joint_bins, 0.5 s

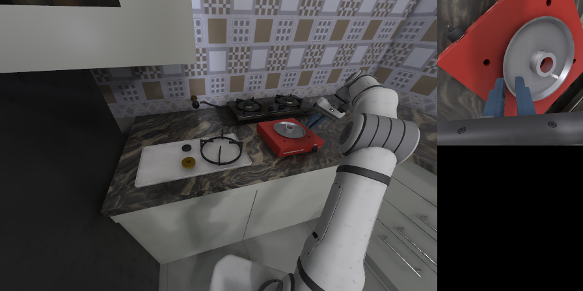R joints 15 40 52 24 93 -12, 699 -82 112, 3 42 -91, 5 91 42, 13. Torso joints 327. Camera 6 173 479, 74 21 -64, 27 -96 0

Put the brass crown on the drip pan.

128 129 123 128 132 130 30 128
